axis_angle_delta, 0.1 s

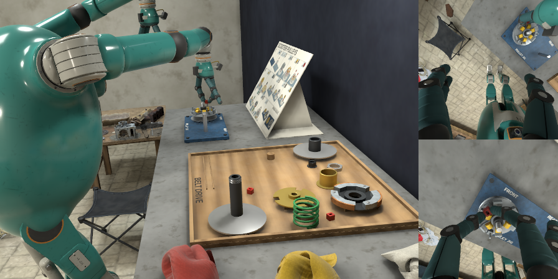R 609 8 85, 0 3 -100, -6 -100 -3, 53, tips 0 -13 146, 12 11 146, -12 103 128. L 488 149 284, 0 0 -100, 0 -100 0, 126, tips 0 75 145, 12 -74 147, -12 -74 147. Base. Camera -317 -1100 441, 60 72 -34, 75 -66 -7

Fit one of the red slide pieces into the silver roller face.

right position: 0.1 0.0 -0.3; rotation: 0.02 -0.82 0.57 0.1; gripper: 5.2; thumb: 0.0 0.1 0.0; index: 0.0 -0.2 -0.1; middle: 0.0 0.0 0.0
left position: 0.0 0.0 0.0
base: 0.0 0.0 0.0
